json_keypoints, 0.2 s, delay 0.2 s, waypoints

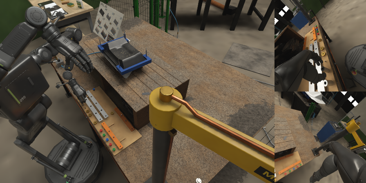R 429 71 639, 0 0 -100, 100 0 0, 96, tips 15 -12 123, 21 106 124, 4 106 125, -13 107 122, -28 104 102. L 111 284 61, 0 0 -100, -92 40 1, 32, tips 15 -23 125, 23 -71 125, 6 -70 126, -10 -41 66, -21 -39 59. Base. Camera 885 -399 1090, -27 63 -73, 94 33 -5
{"right": {"points": [429.8, 71.1, 759.1, 371.4, 70.7, 639.3, 487.4, 70.7, 638.9], "thumb": [14.9, -12.0, 123.1], "index": [21.1, 105.6, 124.2], "middle": [3.9, 106.3, 125.3], "ring": [-12.6, 106.7, 121.6], "little": [-28.2, 104.3, 102.2]}, "left": {"points": [111.2, 283.4, 181.0, 86.6, 294.3, 61.2, 134.6, 273.1, 60.9], "thumb": [15.1, -23.0, 124.9], "index": [23.2, -70.7, 125.4], "middle": [5.9, -70.2, 125.8], "ring": [-9.8, -40.6, 65.6], "little": [-21.3, -38.6, 59.4]}, "base": [0.0, 0.0, 0.000]}

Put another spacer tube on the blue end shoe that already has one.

{"right": {"points": [429.5, 70.7, 759.1, 371.3, 70.6, 639.3, 487.3, 70.6, 639.0]}, "left": {"points": [110.7, 283.5, 171.7, 87.0, 294.5, 51.7, 135.1, 273.0, 51.8], "thumb": [15.2, -22.2, 124.9], "index": [23.2, -71.1, 125.4], "middle": [5.9, -70.3, 125.7], "little": [-21.1, -38.7, 59.5]}, "base": [0.0, 0.2, 0.000]}
